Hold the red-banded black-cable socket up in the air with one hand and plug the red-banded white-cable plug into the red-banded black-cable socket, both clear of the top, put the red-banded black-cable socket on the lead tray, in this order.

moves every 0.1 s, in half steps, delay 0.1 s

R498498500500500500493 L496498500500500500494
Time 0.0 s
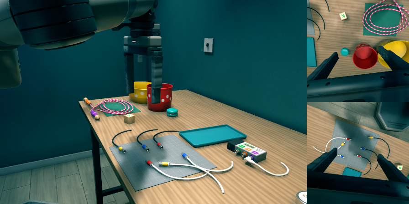C516 R491545415500600500442500581128e463491336 L492532523500600500442500581128e416482558

R498504496500508502500 L497504482496494502500
R501514490502520506483 L501514454488484503489
R503528482503538512500 L505532412475472506500
R506540474503554518489 L509546374465460509489
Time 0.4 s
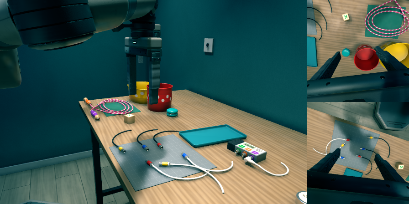C516 R491546414498600500446499584109e463491335 L493533520499600497438502578111e417483557

R506548470504564522500 L512556346457450511500
R508554469504570524488 L514560335455444513489e524574444
R508556469504572524500 L515562331453444513500e520582447
R508556471504574524488 L517562331453444513489e512586453
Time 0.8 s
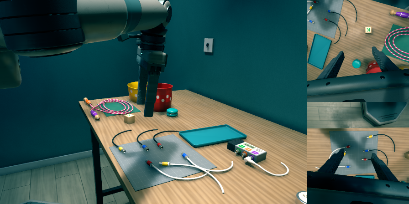C516 R492554410487599505478492597086e460493333 L495542497497597475419512558089e420492550

R508558473504574524500 L517564331451444512500e509596455
R508558473504574522488 L519566333451442512489e503602458
R508560475504574524500 L520568337451442512500
R508560477504574522488 L520572339451442512489
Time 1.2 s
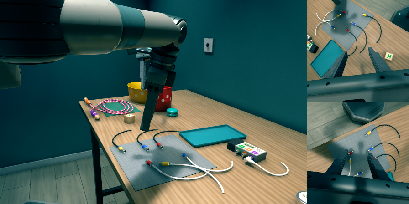C516 R494564405477596515519489598062e456496330 L498553470501587451405517527067e422506543

R507560481504574524500 L522576343451442512500
R507560483504574524490 L522580347451442512491
R507560486504572524500 L523586359451444512500
R507558490504568522496 L519592375453446511495e466622447
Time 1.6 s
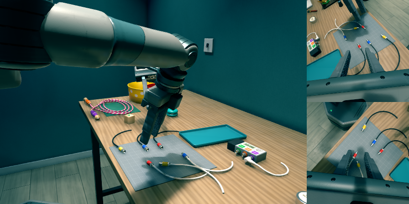C516 R496573402472592527557493582040e452497327 L502565446514573432401511492047e420524536

R504552494503558518500 L515588403459454509500
R502542498503546514500 L511578437469462506500
R500528500501532508500 L507556466480474502500
L501534486488484501500
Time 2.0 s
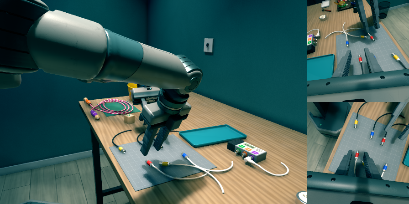C516 R497582401473589537580499560036e450498326 L505579431528559424406502467042e415542529

L498514496
R498498500500502500500 L496504500498498500500
R496498500
hold
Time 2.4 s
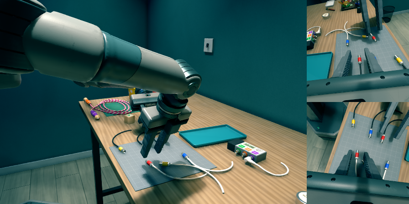C516 R497583401474588539583500556036e450498325 L505582430531556423407500463042e412547528

hold
hold
R496496502 L496496502
R494494502 L496494502
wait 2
L496496500
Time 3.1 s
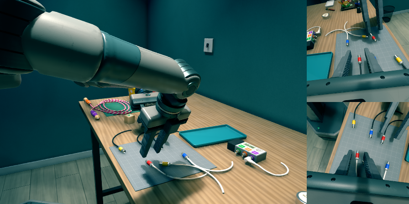C516 R496583401474588539583500556036e449498325 L505582430531556423407500463042e412547528

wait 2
R498508502500500500496 L498508502500500500495
R498520504500498500490 L498520504500500500486
R498538504500496500500 L496538504500502500500
R498550502500494500500 L496550502500502500496
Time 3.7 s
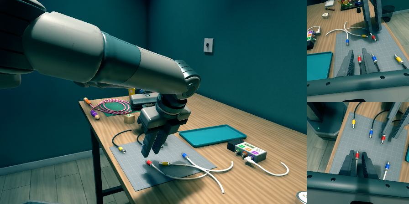C516 R496584401474588539583500556026e450498325 L505583430531556423407500463028e412547528

R498548502 L496548502
R496538502 L496538500
R496522500
R496508502500498498497
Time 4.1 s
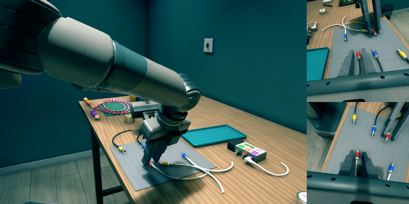C516 R496592402472588538581500558026e453498328 L505590430530556423407500464024e411550525

L498502502
R498500502500500500476 L498500502500500500476
R498500502500500500500
hold
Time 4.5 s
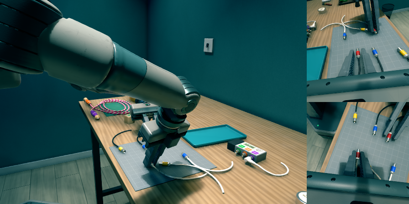C516 R496593401473588538581499558011e453498328 L505592430530556423407500464012e410551525

L498500500
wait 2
R489492489 L498490500
R478482478e469508482 L498480500
R465460463 L498462502
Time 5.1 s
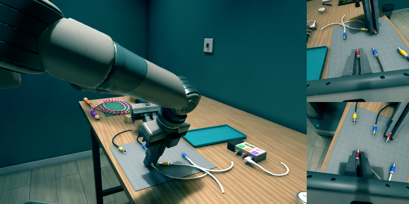C516 R496593401473588538581500559012e453498328 L505592430530556423407500464012e410551524

R457438457500502500500 L494446502
R463418465500506500500 L492438501500502498500
R477406484500514500500 L490436501e515470515
R505408514500520502500e481504489 L490436501500504500500e515466515
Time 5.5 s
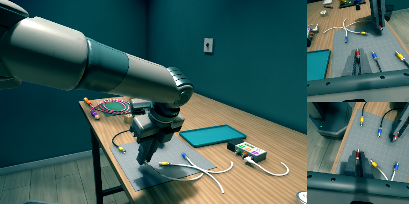C516 R491585396474588539582499558012e443499321 L505585430530556423407500464012e412549527

R527418542500524502500 L488436503498506500500
R545438568500526502500 L484438503498506500500
R552456580500528500500 L480440500498506500500
R552476586500528500500 L476448494500506500500
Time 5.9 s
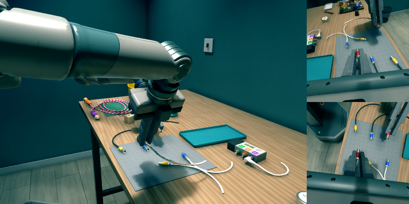C516 R494572400478588541588500548012e442499321 L503576430528556422406500466012e413544530

R546486584502526498500 L475458486
R532494575502522498500 L480474478500504500500
R520498560502516498500 L488486477
R507498537 L493494483
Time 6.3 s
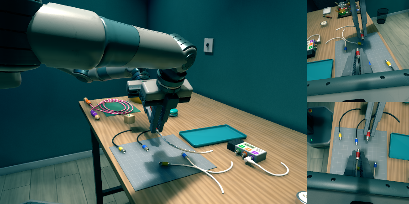C516 R501569413483588544594500535012e450497326 L500569429526556421405500468012e414542532

R502498520 L497496490500502500500
R500498506500502500500
hold
hold
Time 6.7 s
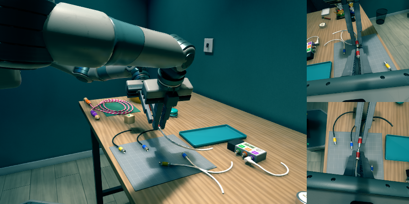C516 R503570417486588545595500531012e453497327 L500568427525556421405500470012e415542531

hold
R496496504
R495496508
R495496512
R495498512
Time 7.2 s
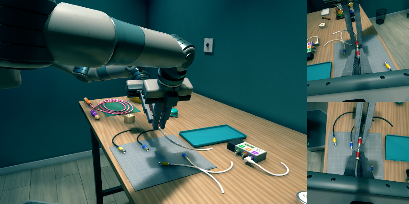C516 R503570418485588545595500531012e453497328 L500568427525556421405500470012e415541530

R495498512
R493498510
R493496512
R493496514
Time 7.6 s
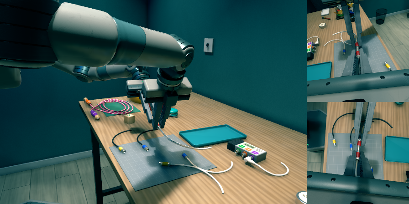C516 R502570419485588545595500531012e454497328 L500568427525556421405500470012e415541530

R493496514
hold
hold
hold
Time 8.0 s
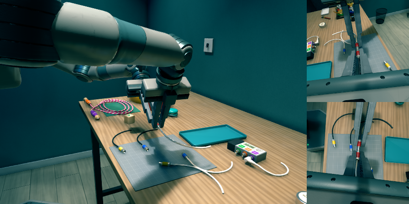C516 R502570420486589544595500530012e454497329 L500568427525556421405500470012e415541531

hold
R493496512506500496500
R491496517511500493500
R491498519513500487500
R488496521513500487500
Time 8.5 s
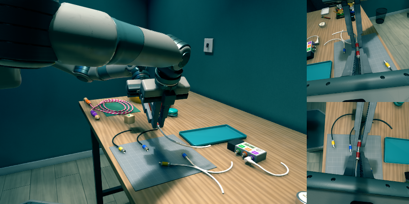C516 R502570421488588546595497530012e454497328 L500568428525556421405500470012e415541531

R489496519510498495500
R489496519506498506500
R491496517501498514500
R493496514499498516500
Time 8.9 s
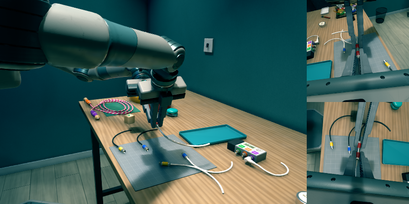C516 R501570422491587549595494530012e451497326 L499568428525557422405500470012e415541531

R496496506497498512500
R496494498498498506500
R499494492496500502500
R499496488
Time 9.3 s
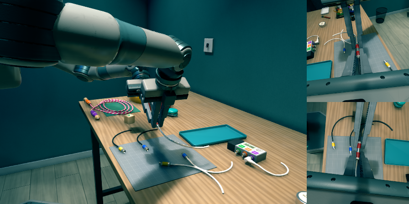C516 R501570422485588546595500531012e455497329 L500568428525557421405500470012e415541531

R501496490498500500500
L498498498
hold
hold
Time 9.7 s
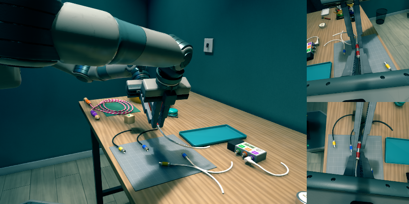C516 R502570421485588545595500531012e454496329 L500568426525556421405500470012e415541530

hold
L496498504500500500518
hold
hold
hold
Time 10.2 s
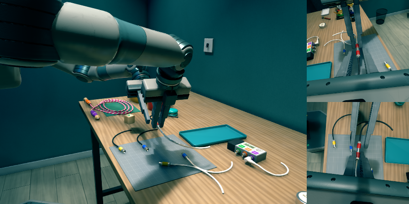C516 R502570420485588545595500531012e454496329 L500568427525556421405500470030e415542530

L496488506
L493472514
R507496509500506498500 L488452527500500498504
R528494522500518498500 L485440541
R557490540500534498500 L478432556500500500505e497470560
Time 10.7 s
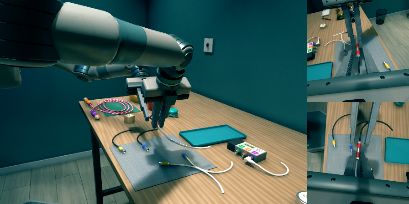C516 R502569421486588545595500530012e454496329 L499565428525556421405500470034e415541532

R588488559500550500500 L473428572
R609486572500560500500 L469430588500500500505
R620486579500566500500 L467438598
R624488584500570498500e573482572 L467452592e486490555
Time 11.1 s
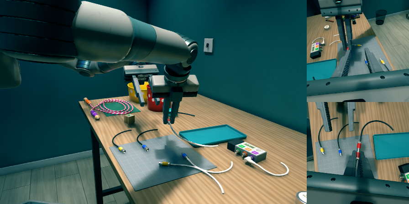C516 R514568428495588547600501509012e461495334 L496555438526556421405500469044e414536544

R624494582500572496500e572480578 L472466576e477492560
R615516575500572496500 L478480552
R600550560500572496500
R573580542500560498500
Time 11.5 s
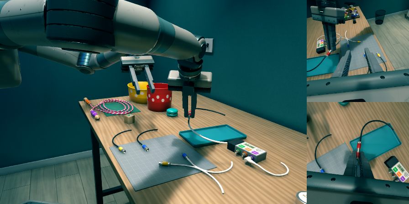C516 R533568441513589545596501471012e472493345 L492549451526556421405501469044e410535555

R542602523502540498500
R517602509
R502588502
R498566500500502498500 L496496502
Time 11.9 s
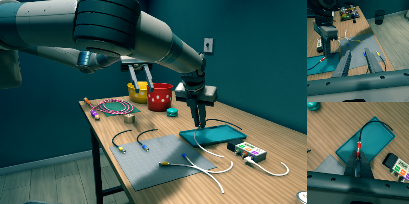C516 R543582446524588540585501447012e478495354 L491549453526556421405500469044e409535556

R496544500
R498526502e511504517
R496512500
hold
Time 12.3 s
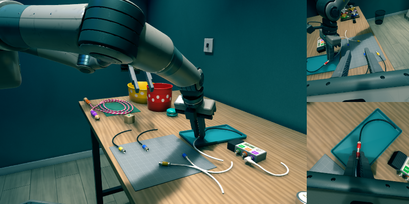C516 R543591446525588540585500447012e480498356 L491548453526556421405500469044e409534556

hold
hold
hold
R498498500500500500514
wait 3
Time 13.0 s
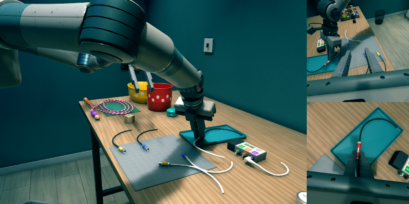C516 R543592446525588540585500447012e480497356 L491548453526556421405500469044e409534556

hold
hold
R496494502
R496482502
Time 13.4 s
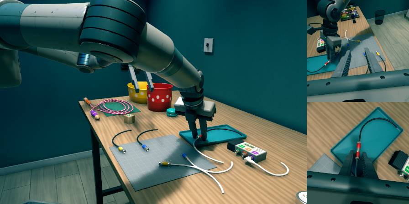C516 R543592446525588540585500447026e480497356 L491548453526556421405500469044e409534556

R496464500
R493432491
R485402483500500500514
R478376470
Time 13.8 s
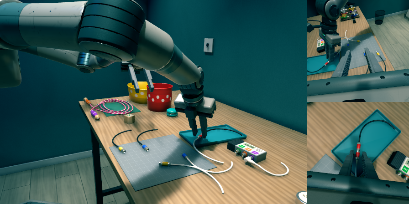C516 R543588446525588540585500447026e479496355 L491548453526556421405500469044e409534556

R471366460500500500508
R469380456
R469406458
R476442470
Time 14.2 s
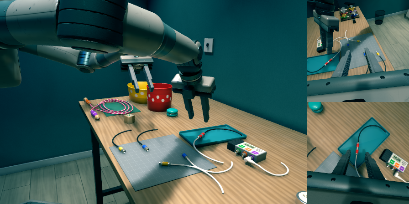C516 R539569440526588540584500446045e473493346 L491548453526556421405500469044e409534556

hold
hold
hold
hold
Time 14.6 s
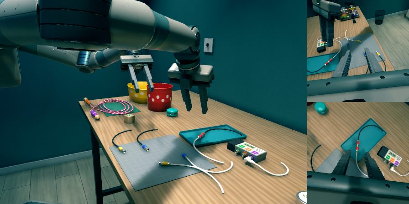C516 R537562437525588540584500447045e469492342 L491548453526556421405500469044e409534556

hold
hold
hold
hold
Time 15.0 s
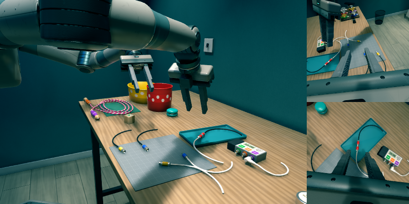C516 R537562437525588540585500447045e469492342 L491548453526556421405500469044e409534556

hold
hold
hold
hold
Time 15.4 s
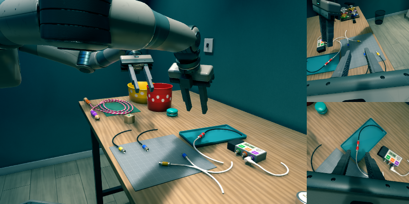C516 R537562437525588540585500447045e469492342 L491548453526556421405500469044e409534556

done
